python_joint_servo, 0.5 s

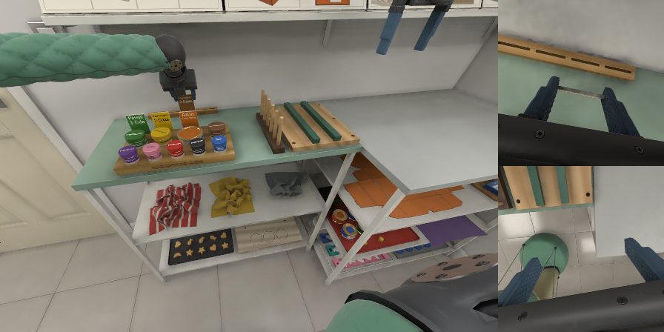R joints 16 119 5 115 124 -96 25, 505 -543 308, 0 0 -100, 0 -100 0, 110. L joints 106 24 -101 96 70 -69 70, 895 -43 109, 59 -8 -81, -14 -99 0, 57. Torso joints 482. Base. Camera 139 -32 398, 70 -25 -67, -34 -94 0
right.servo_j([0.280, 2.070, 0.085, 2.013, 2.172, -1.683, 0.428])
right.gripper.move(0.110)
left.servo_j([1.859, 0.425, -1.756, 1.680, 1.225, -1.212, 1.220])
left.gripper.move(0.057)
torso.move(0.482)
base.move(0.000, 0.000, 0.000)

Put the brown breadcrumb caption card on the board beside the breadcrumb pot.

right.servo_j([0.277, 2.072, 0.088, 2.013, 2.173, -1.683, 0.428])
left.servo_j([1.893, 0.345, -1.727, 1.793, 1.289, -1.312, 1.377])
left.gripper.move(0.048)
